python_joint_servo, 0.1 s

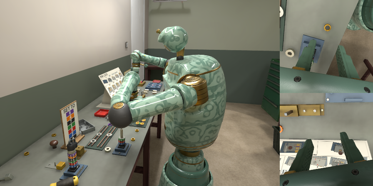R joints 118 103 -92 114 -137 133 -36, 326 -529 198, 0 0 -100, 3 100 0, 50. L joints 87 23 -77 127 133 -130 50, 346 58 138, -1 0 -100, -99 17 1, 38. Torso joints 265. Base. Camera 319 942 558, -2 -95 -30, -100 2 0
right.servo_j([2.068, 1.797, -1.612, 1.982, -2.387, 2.320, -0.634])
right.gripper.move(0.050)
left.servo_j([1.525, 0.405, -1.343, 2.218, 2.314, -2.273, 0.864])
left.gripper.move(0.038)
torso.move(0.265)
base.move(0.000, 0.000, 0.000)

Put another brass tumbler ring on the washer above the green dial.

right.servo_j([2.069, 1.798, -1.608, 1.982, -2.388, 2.324, -0.637])
left.servo_j([1.379, 0.395, -1.375, 2.208, 2.142, -2.266, 0.855])
torso.move(0.264)
